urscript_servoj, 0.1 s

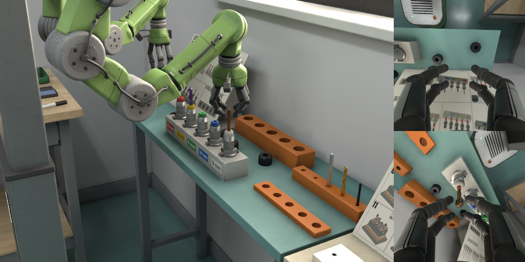R joints -6 -29 62 89 134 146 -13, 433 -108 192, 14 21 -97, -83 55 0, 20, tips 18 -18 146, 18 18 146, -18 16 146, -18 -16 146. L joints 32 -11 69 56 62 -150 -60, 442 423 187, 1 0 -100, 0 100 0, 42, tips 18 29 146, 18 -29 147, -18 -29 146, -18 29 146. Torso joints 847. Base. Camera -199 -1179 655, 41 83 -39, 89 -45 -1
servoj([-0.1098, -0.5084, 1.0798, 1.5589, 2.3336, 2.5480, -0.2307]) # right
rq_move(214) # right
set_thumb([0.018, -0.018, 0.146]) # right
set_index([0.018, 0.018, 0.146]) # right
set_middle([-0.018, 0.016, 0.146]) # right
set_ring([-0.018, -0.016, 0.146]) # right
servoj([0.5628, -0.1968, 1.2071, 0.9756, 1.0819, -2.6112, -1.0527]) # left
rq_move(170) # left
set_thumb([0.018, 0.029, 0.146]) # left
set_index([0.018, -0.029, 0.147]) # left
set_middle([-0.018, -0.029, 0.146]) # left
set_ring([-0.018, 0.029, 0.146]) # left
set_torso([0.847])
set_base([0.000, 0.000, 0.0000])

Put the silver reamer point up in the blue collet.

servoj([-0.1079, -0.5147, 1.1005, 1.5522, 2.3208, 2.5653, -0.2443]) # right
rq_move(215) # right
set_thumb([0.018, -0.018, 0.147]) # right
set_index([0.018, 0.018, 0.147]) # right
set_middle([-0.018, 0.018, 0.146]) # right
set_ring([-0.018, -0.018, 0.147]) # right
rq_move(171) # left
set_thumb([0.019, 0.030, 0.147]) # left
set_middle([-0.018, -0.028, 0.146]) # left
set_base([0.000, 0.000, 0.0003])
